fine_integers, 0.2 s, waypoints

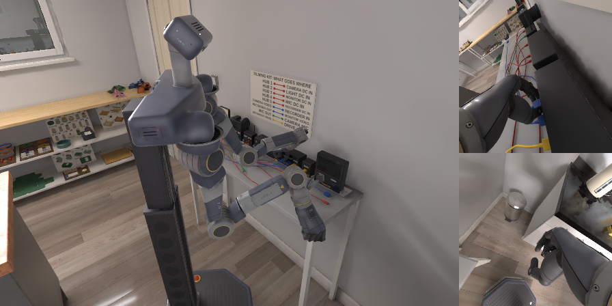R 428 -187 109, -4 22 -97, 46 -86 -21, 6, tips 17 32 106, 18 62 108, 6 43 74, -10 40 66, -22 39 59. L 475 412 59, 8 10 -99, 66 -75 -2, 14, tips 14 -32 124, 23 -61 126, 7 -61 125, -10 -42 56, -22 -41 51. Base. Camera 137 -831 835, 3 87 -49, 100 -6 -5
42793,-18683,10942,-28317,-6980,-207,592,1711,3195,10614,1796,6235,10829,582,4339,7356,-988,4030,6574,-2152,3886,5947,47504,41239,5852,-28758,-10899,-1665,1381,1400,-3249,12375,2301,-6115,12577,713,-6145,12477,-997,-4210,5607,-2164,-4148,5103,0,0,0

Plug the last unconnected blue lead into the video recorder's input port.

42873,-18659,10918,-28315,-6976,-196,550,1638,3179,10603,1793,6191,10821,572,4357,7388,-990,4019,6510,-2131,3885,5950,48430,41500,5901,-28790,-10552,-2127,0,1877,-6407,10984,2054,-4425,11851,522,-4687,11805,-1045,-4163,5656,-2094,-4062,5169,13,14,-3
